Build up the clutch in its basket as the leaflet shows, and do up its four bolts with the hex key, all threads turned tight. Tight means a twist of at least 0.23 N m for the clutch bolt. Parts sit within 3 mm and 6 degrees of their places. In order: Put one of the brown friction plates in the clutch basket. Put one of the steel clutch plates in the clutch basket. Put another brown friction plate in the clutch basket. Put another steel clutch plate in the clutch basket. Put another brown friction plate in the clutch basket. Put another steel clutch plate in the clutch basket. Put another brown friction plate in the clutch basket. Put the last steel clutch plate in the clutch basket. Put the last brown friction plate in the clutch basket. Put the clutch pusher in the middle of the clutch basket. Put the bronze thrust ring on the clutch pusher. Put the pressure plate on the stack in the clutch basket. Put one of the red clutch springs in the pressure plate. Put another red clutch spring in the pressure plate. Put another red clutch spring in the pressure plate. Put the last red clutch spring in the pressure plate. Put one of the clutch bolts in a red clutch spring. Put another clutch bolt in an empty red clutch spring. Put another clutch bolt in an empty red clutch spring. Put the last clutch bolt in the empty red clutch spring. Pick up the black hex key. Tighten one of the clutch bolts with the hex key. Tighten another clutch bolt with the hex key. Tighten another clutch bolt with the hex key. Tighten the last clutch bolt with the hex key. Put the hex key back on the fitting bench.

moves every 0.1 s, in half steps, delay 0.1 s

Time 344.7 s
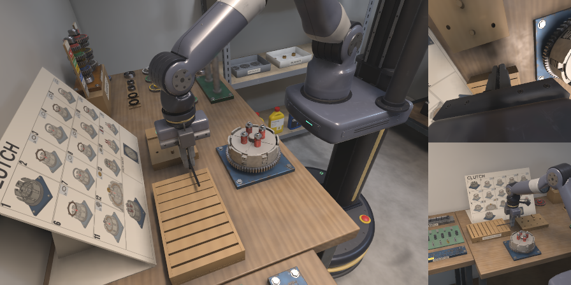C539 R481599361500600500592500539004e539497404

R526454507500428500500
R530466510500416500500
R530472510500412500500
R531472509500410500500
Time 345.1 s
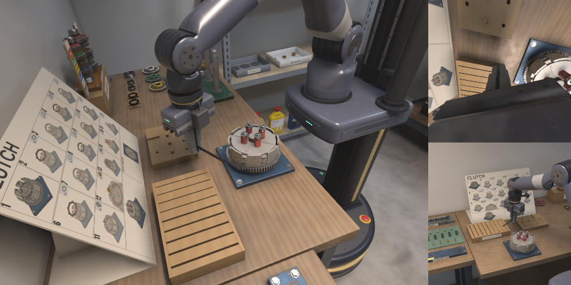C539 R486591362500600500555500584004e545491408

R531472509500410500500
R532474510500410500500
R531476511500410500500
R530476510500410500500
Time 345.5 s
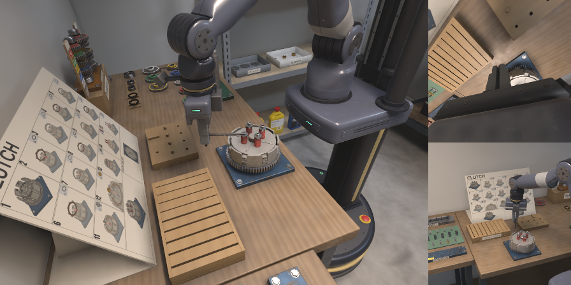C539 R493586364500600500491500600004e551486411

R530476510501410502500
R532478510501410502500
R532482510500410500500
R530484510502410499500
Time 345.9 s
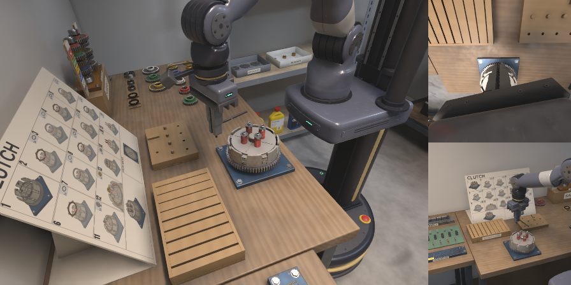C539 R499581365500600500430500572004e557482414

R530486510500410500500
R530488510500410500500
R530488510500410500500
R530490510501410502500
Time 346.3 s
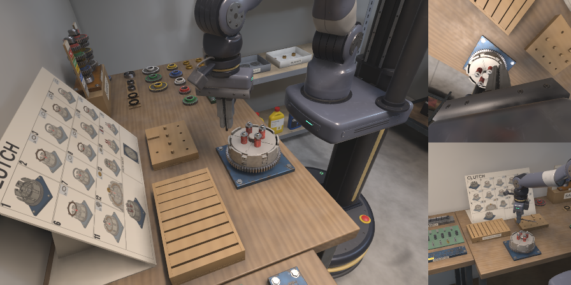C539 R506579367500600500401500512004e561479417

R532490510501410502500
R532490510500408500500
R530490510500410500500
R527494509500416500500
